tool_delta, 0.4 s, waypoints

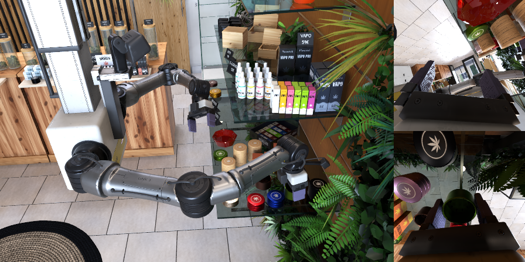R 272 802 816, 13 99 3, 22 0 -98, 59. L -29 762 1169, 1 65 -76, 76 -49 -41, 94. Camera 869, -4 56 83, 100 6 0

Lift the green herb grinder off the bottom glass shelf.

R355432453505505509488 L487519521479466461500
